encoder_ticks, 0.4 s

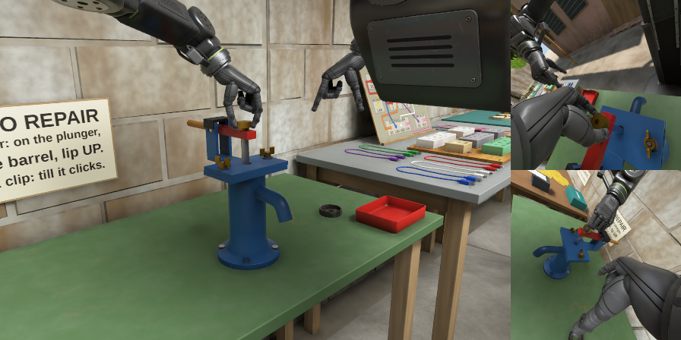R joints 96 66 -105 129 75 -46 19, 431 -155 313, 0 0 -100, 65 76 0, 60, tips 12 -10 103, 13 88 104, 5 36 62, -8 34 55, -18 33 50. L joints 92 33 -103 88 128 -64 -75, 479 54 293, 1 1 -100, 47 88 1, 13, tips 14 -21 104, 12 -57 105, 6 -38 53, -8 -36 47, -18 -35 43. Torso joints 805. Base. Camera -193 462 414, 81 -52 -27, -55 -84 -2
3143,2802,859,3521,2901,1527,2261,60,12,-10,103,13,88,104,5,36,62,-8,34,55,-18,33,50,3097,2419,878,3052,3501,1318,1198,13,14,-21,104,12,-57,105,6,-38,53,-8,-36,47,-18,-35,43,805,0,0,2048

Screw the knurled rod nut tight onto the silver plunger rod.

3143,2802,858,3521,2901,1528,2262,60,12,-11,104,13,89,104,6,37,63,-8,34,55,-18,33,49,3076,2380,904,2989,3519,1217,1077,13,15,-21,104,12,-58,105,6,-38,53,-9,-36,47,-18,-35,43,805,0,0,2048
